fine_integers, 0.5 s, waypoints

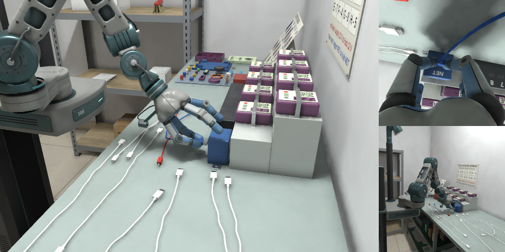R 547 -19 858, 71 1 -71, 37 85 38, 87, tips 0 -23 158, 15 0 155, 0 83 158, -87 0 158. Base. Camera 743 -795 1276, -26 86 -44, 96 28 -1
54674,-1913,85751,6492,22852,2749,8696,0,-2315,15765,1508,0,15503,0,8282,15751,-8707,0,15755,0,0,0

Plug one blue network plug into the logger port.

55241,-1911,85727,6502,22842,2748,7159,0,-875,15134,51,-100,14733,0,8252,15769,-8674,0,15825,-1,1,0
